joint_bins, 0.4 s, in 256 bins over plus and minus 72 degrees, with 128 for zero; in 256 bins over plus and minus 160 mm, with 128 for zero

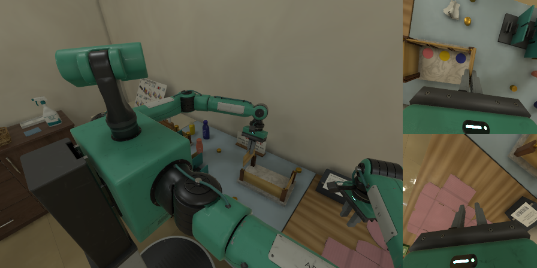R joints 82 88 -83 108 -91 89 -115, 462 -540 179, 0 0 -100, 70 71 0, 24. L joints 87 1 -91 68 104 -93 72, 569 -109 163, -30 -2 -95, -8 100 0, 5. Torso joints 661. Base. Camera -91 -458 772, 57 60 -56, 70 -71 -6

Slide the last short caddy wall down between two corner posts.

128 128 128 128 128 128 128 55 127 128 128 127 128 129 129 1 128 128 128 128
